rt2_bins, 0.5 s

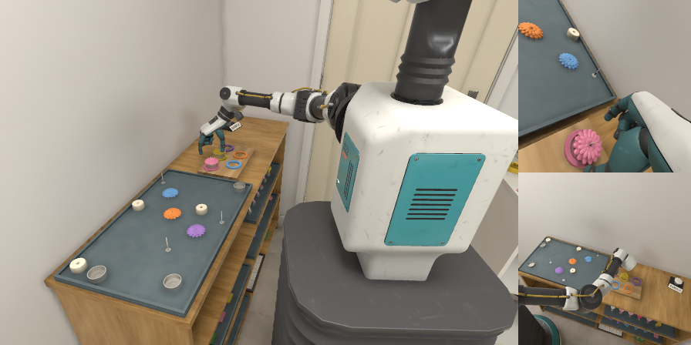R 399 -651 100, 1 1 -100, 94 34 2, 47, tips 15 4 125, 15 89 126, 7 44 74, -10 40 66, -21 40 60. Base. Camera 227 408 650, -2 -85 -52, -100 0 4

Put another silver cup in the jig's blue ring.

0 129 133 131 127 128 128 130 128 128 128 128 128 128 128 128 128 128 128 128 128 128 128 160 207 108
